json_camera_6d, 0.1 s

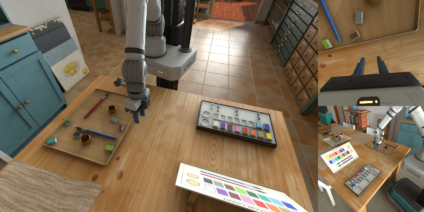R -81 46 678, -1 72 70, 42 -63 65, 35. Camera 574, 1 -72 -70
{"arm": {"position": [-0.081, 0.046, 0.678], "rotation": [-0.907, -0.298, 0.298, 0.421, -0.629, 0.653], "gripper": 0.035}}

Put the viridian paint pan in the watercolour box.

{"arm": {"position": [-0.137, 0.044, 0.679], "rotation": [-0.903, -0.303, 0.304, 0.429, -0.626, 0.651], "gripper": 0.035}}
